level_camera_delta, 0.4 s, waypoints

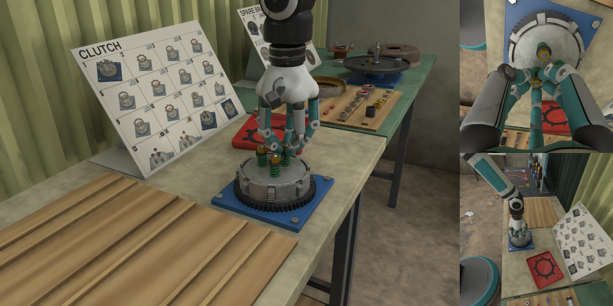R 86 298 610, 0 100 0, -29 0 96, 20, tips 0 -18 147, 17 -6 146, 11 15 146, -10 15 147, -18 -6 147. Camera 398, -3 45 89, 100 6 0

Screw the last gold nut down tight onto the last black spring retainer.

R500500500500403500499t500500500i499501500m500500500r500500500l500500500
